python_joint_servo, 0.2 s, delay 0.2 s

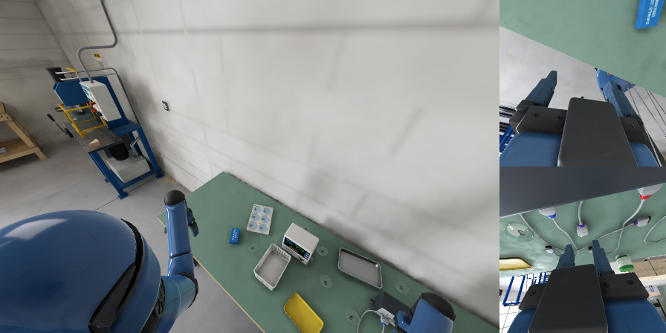R joints 29 21 61 -7 -105 -16, 406 -422 894, -40 9 -91, -23 -97 0, 36. L joints 44 13 100 0 -113 -44, 386 511 1032, 0 0 -100, 0 -100 0, 94. Torso joints 845. Base. Camera 109 36 1784, 71 34 -62, 43 -90 0
right.servo_j([0.499, 0.362, 1.059, -0.117, -1.824, -0.276])
right.gripper.move(0.036)
left.servo_j([0.769, 0.231, 1.745, 0.001, -1.976, -0.769])
left.gripper.move(0.094)
torso.move(0.845)
base.move(0.000, 0.000, 0.000)

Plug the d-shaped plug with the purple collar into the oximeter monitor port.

right.servo_j([0.502, 0.383, 0.959, -0.120, -1.737, -0.270])
left.servo_j([0.768, 0.230, 1.746, 0.000, -1.976, -0.768])
